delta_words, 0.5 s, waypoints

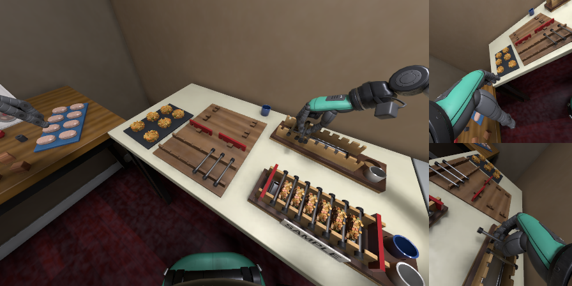R 303 319 352, -4 100 4, -78 -6 63, 4, tips 15 36 124, 24 55 126, 6 56 125, -10 41 59, -21 40 53. L -403 203 191, 1 100 0, -41 0 -91, 96, tips 15 12 123, 21 -106 124, 4 -106 125, -13 -107 122, -28 -104 102. Base. Camera 424, 0 74 67, 100 0 0

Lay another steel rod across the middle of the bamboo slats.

R right 73 down 17 away 10 cw 1 close 4t501505498i499496499m500498499r500500501l500500500 L right 0 B500500500
